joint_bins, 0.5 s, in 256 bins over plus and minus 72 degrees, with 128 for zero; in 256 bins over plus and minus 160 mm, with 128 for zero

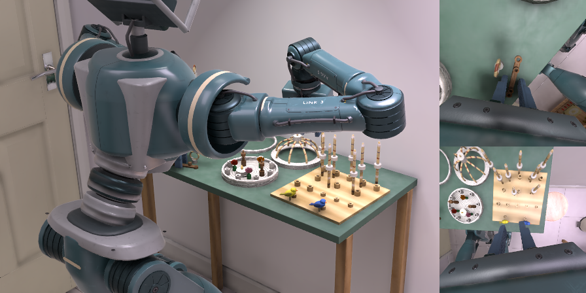R joints 106 68 -90 136 -86 88 -126, 351 -225 208, 22 6 -97, 26 -97 0, 27. L joints 92 53 -119 132 72 -69 12, 307 192 15, 0 0 -100, -94 -34 0, 23. Torso joints 244. Base. Camera -906 -1119 864, 66 63 -41, 68 -73 -4

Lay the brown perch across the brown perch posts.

128 128 128 128 128 128 128 64 128 127 128 128 127 127 129 22 128 128 128 128
